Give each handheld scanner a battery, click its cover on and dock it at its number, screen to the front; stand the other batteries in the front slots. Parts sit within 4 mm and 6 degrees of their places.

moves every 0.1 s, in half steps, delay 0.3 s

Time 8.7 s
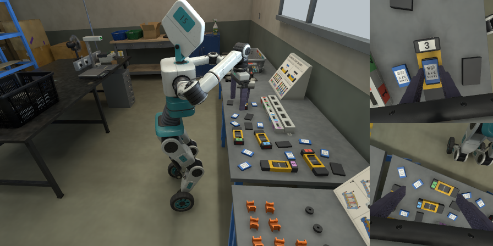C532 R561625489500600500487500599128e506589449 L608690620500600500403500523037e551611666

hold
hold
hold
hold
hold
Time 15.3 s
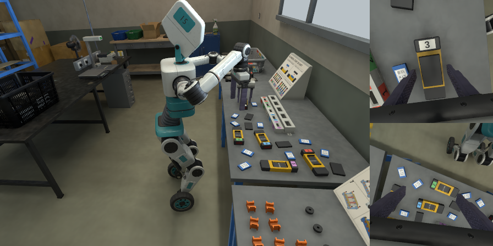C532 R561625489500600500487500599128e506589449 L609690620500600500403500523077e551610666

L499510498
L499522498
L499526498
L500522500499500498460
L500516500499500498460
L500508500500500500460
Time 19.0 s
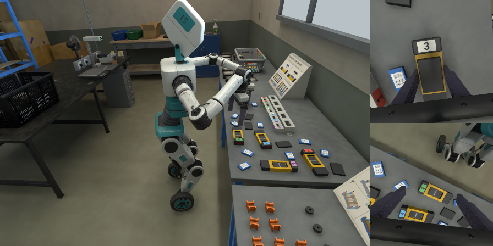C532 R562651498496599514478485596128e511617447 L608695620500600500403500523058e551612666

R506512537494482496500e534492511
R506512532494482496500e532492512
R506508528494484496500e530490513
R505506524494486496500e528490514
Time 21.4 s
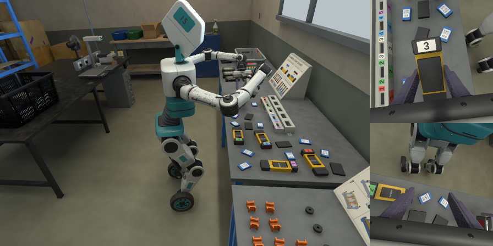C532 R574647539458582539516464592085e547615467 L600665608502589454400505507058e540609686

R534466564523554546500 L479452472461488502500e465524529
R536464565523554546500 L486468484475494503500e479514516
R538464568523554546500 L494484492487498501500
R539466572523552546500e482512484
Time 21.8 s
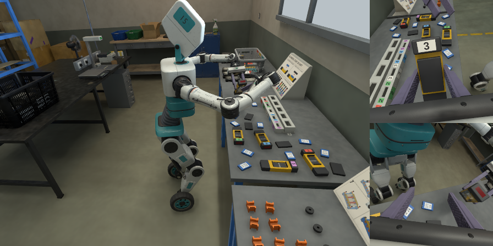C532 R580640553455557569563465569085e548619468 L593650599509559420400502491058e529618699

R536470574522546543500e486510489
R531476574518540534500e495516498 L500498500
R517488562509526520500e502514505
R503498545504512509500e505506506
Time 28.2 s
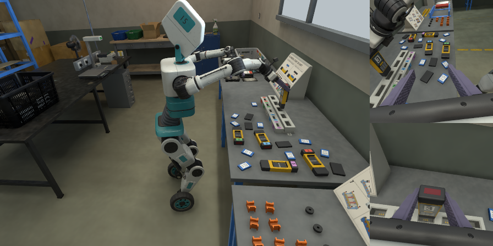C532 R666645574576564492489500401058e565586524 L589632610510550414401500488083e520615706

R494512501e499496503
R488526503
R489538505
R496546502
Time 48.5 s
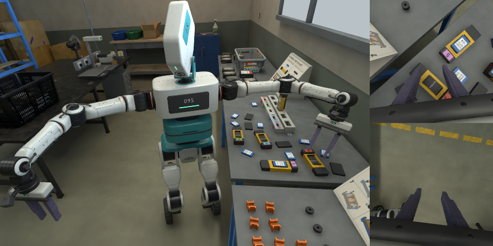C532 R362674369500600500400500510051e374603443 L649669438475596486424490564056e632613514

L585532584514484483500
L576536580512484483500
L565538571510486484500
L544536548508490490500
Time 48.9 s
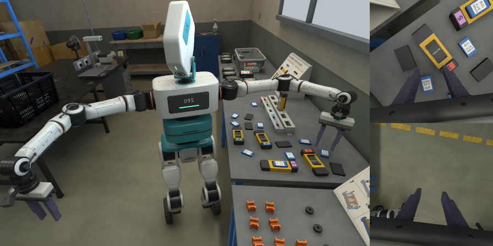C532 R362674369500600500400500510051e374603443 L669676456490599494415495553056e631613520

L522532523504496494500
L507520506
L501506502
L500500500
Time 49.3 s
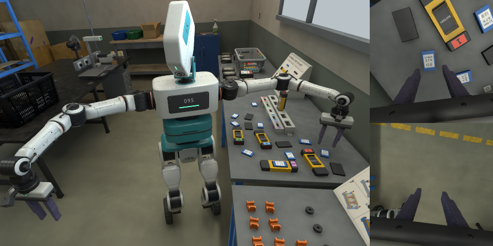C532 R362674369500600500400500510051e374603443 L681684469499600500411499545056e631612524

hold
L499500498
L497500488
L492500477500504500500
L491500476500506500500
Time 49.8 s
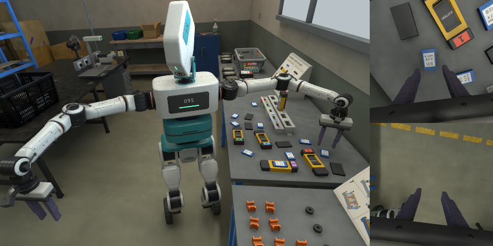C532 R362674369500600500400500510051e374603443 L682686469500600500411500545056e631612524

L492500477
L496500486500502500500
hold
hold
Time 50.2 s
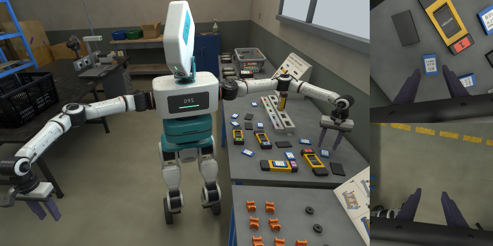C532 R362674369500600500400500510051e374603443 L680686465500600500412500548056e631613522

hold
L500518500
L500534500
L500540500
L500536500500500500460
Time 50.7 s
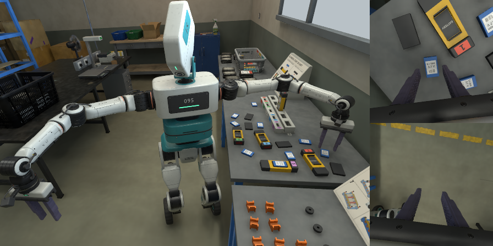C532 R362674369500600500400500510051e374603443 L680686464500600500412500548056e631613521

L500524500500500500460
L500510500500500500460
hold
hold
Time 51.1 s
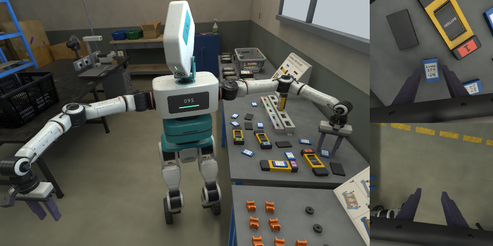C532 R362674369500600500400500510051e374603443 L680694464500600500412500548056e631614520

L500500500500500500462
hold
hold
hold
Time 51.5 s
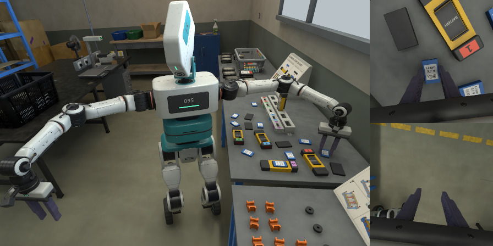C532 R362674369500600500400500510051e374603443 L680695464500600500412500548037e631614520

L500480500
L497460497
L481444487500490500500
L459438473500478500500
L434448456500464500500
L417466443500456500500
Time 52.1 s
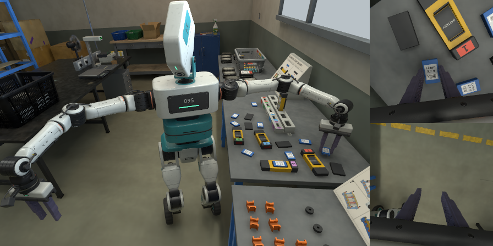C532 R362674369500600500400500510051e374603443 L679689464500600500412500547037e631613521

L416488442501454502500
L426504448501460502500
L452520467501474502500
L477526484498488501500
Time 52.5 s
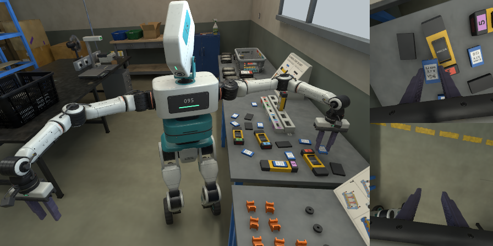C532 R362674369500600500400500510051e374603443 L664680453501600500402501521037e631612522

L492518497498494501500
L498506501
hold
hold
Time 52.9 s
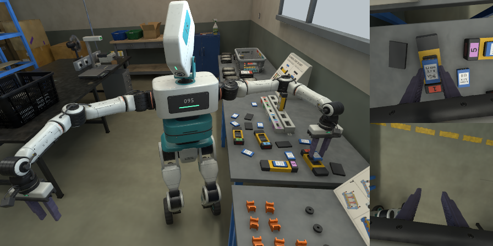C532 R362674369500600500400500510051e374603443 L655683447500600500400500505037e632613519

L502514499
L502526499
L501530497
L500526500
L500516500
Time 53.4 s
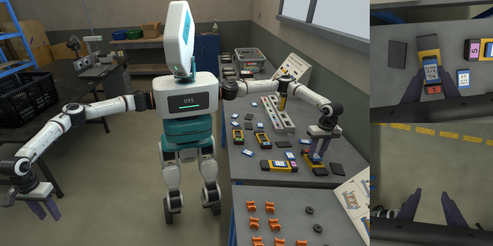C532 R362674369500600500400500510051e374603443 L655685448500600500400500504037e631613519

L500506500
hold
hold
L500500500
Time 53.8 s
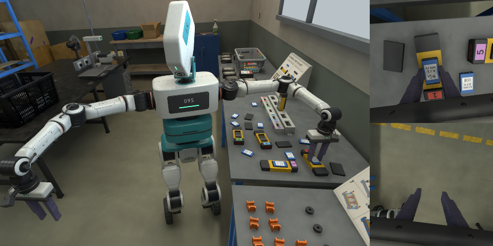C532 R362674369500600500400500510051e374603443 L655690447500600500400500504037e632614518

hold
hold
hold
L500502500500500500514
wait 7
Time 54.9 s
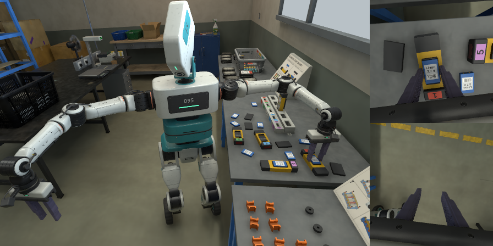C532 R362674369500600500400500510051e374603443 L655690447500600500400500504051e632614518

L499488498
L503470497500502500500
L519454489500508500500
L539454480500516500517
L566472466501524502500
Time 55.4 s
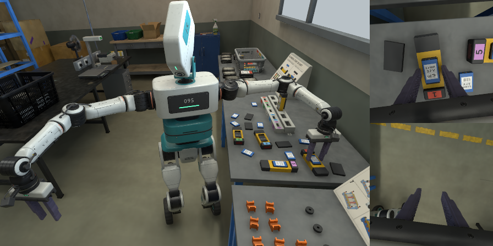C532 R362674369500600500400500510051e374603443 L655688447500600500400500504051e632614518

L583494456500530500500
L579514457500530500500
L567522465499526498500
L545526477501518497500
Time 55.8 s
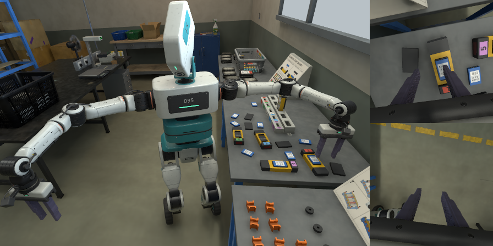C532 R362674369500600500400500510051e374603443 L666681442499600500402499518068e632615511

L521526488500508496500
L509518496
L504506500499500498500
hold
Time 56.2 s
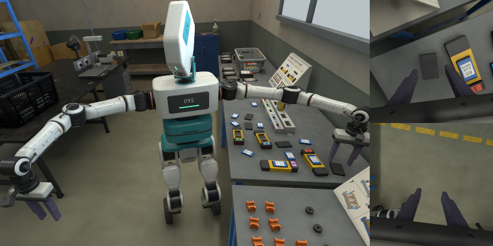C532 R362674369500600500400500510051e374603443 L677685435498600500406498533068e630618493

hold
L500518500
L500534500
L500540500
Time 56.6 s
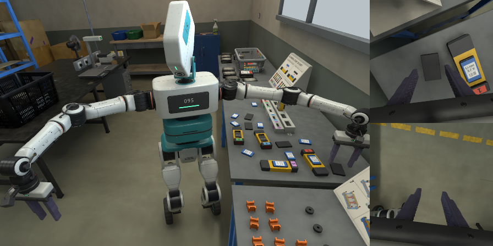C532 R362674369500600500400500510051e374603443 L678687435500600500406500534068e630619492

L500536500500500500460
L501524502500500500460
L500510500499500498460
hold
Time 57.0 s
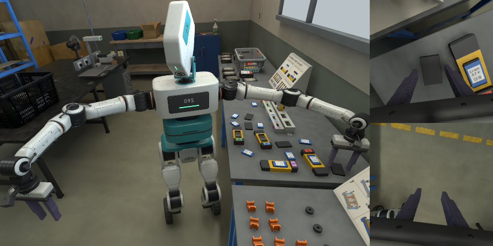C532 R362674369500600500400500510051e374603443 L678694435500600500406500534068e629621491

L501498502500500500460
L503500501500500500490
L501500497500500500490
L500500500500500500490
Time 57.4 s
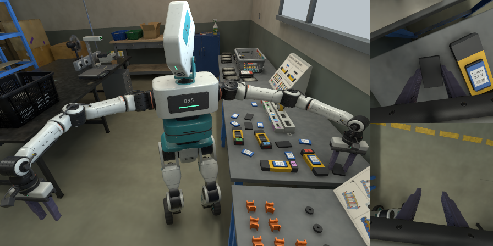C532 R362674369500600500400500510051e374603443 L678696435500600500406500534048e629622492

hold
hold
hold
hold
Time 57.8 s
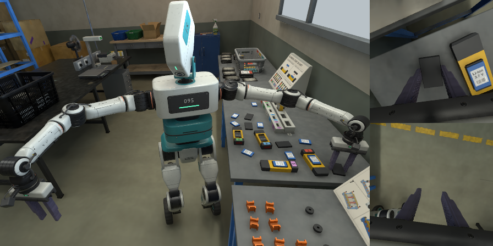C532 R362674369500600500400500510051e374603443 L678696435500600500406500534048e629622491

L500482500
L496464502
L484446507500494500500
L465438516500486500500
L440446532501478502500
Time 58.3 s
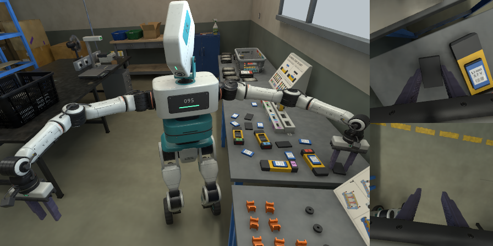C532 R362674369500600500400500510051e374603443 L678693435500600500406500534048e629621492

L419462544501470502500
L415484545499468503500
L423502539500472504500
L450518525502482504500
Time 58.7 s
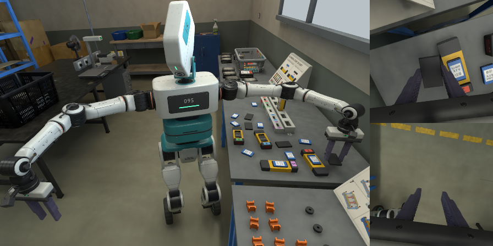C532 R362674369500600500400500510051e374603443 L671683439501600500403501525048e632617503

L476526511502492504500
L493520503
L498508501
hold
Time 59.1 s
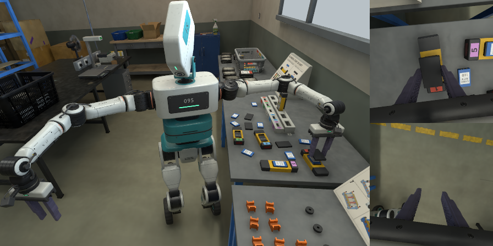C532 R362674369500600500400500510051e374603443 L655683447501600500400501505048e632613518

hold
L500512500
L501522502
L501526502499498498500
L500524500
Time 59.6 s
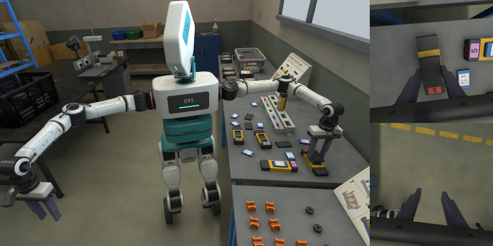C532 R362674369500600500400500510051e374603443 L655684447500600500400500505048e632613518

L500520500
L501520502
L501522502
L501528502
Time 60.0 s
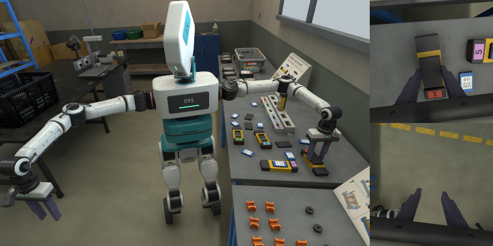C532 R362674369500600500400500510051e374603443 L655689447500600499400500504048e632614519

hold
hold
hold
L501514502
